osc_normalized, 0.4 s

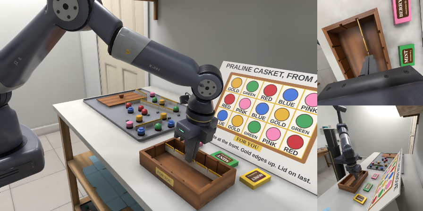R 442 -428 48, 2 17 -99, 100 -9 0, 1. Base. Camera 9 -754 393, 65 68 -34, 72 -69 1

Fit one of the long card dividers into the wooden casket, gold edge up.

[0.000, 0.000, -0.061, 0.000, 0.000, 0.000, 1.00, 0.000, 0.000, 0.000]
